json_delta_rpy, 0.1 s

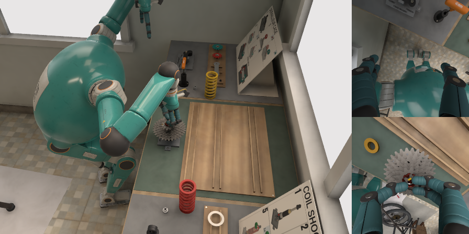R 320 -362 97, -1 -2 -100, 29 -96 1, 7, tips 0 -13 130, 12 11 131, -12 11 131. L 313 119 251, 0 0 -100, 0 -100 0, 126, tips 0 75 145, 12 -74 147, -12 -74 147. Base. Camera 158 -1207 958, 16 70 -70, 98 -22 0

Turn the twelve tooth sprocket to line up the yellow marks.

{"right": {"position": {"x": 0.0, "y": 0.1, "z": 2.7}, "rotation": {"roll": 0.5, "pitch": -0.1, "yaw": 0.1}, "grip": 0.39, "thumb": {"thumb_x": 0.0, "thumb_y": -6.9, "thumb_z": 4.3}, "index": {"index_x": 0.0, "index_y": 10.3, "index_z": 4.9}, "middle": {"middle_x": 0.0, "middle_y": 10.5, "middle_z": 4.9}}}
